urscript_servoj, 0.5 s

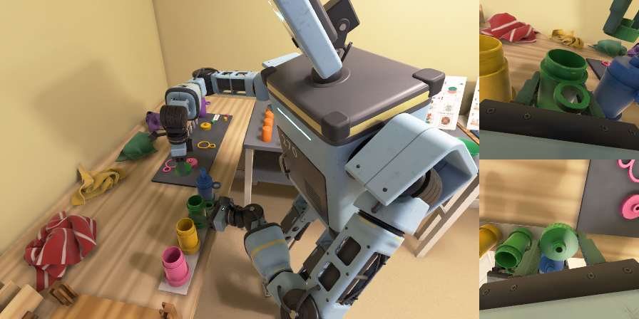R joints 97 53 -84 118 82 -90 -106, 420 -234 159, 0 0 -100, -17 -99 0, 59. L joints 56 19 -95 107 -44 -55 -92, 406 -98 72, 78 -60 -17, -61 -80 -1, 57. Torso joints 470. Base. Camera 445 464 718, -26 -75 -61, -95 32 1
servoj([1.6859, 0.9200, -1.4654, 2.0530, 1.4386, -1.5761, -1.8451]) # right
rq_move(119) # right
servoj([0.9800, 0.3284, -1.6519, 1.8695, -0.7714, -0.9619, -1.6108]) # left
rq_move(122) # left
set_torso([0.470])
set_base([0.000, 0.000, 0.0000])

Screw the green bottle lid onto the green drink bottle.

servoj([1.7346, 0.6891, -1.4970, 2.0206, 1.4553, -1.5995, -2.3337]) # right
rq_move(133) # right
rq_move(145) # left
set_base([0.000, 0.000, -0.0001])
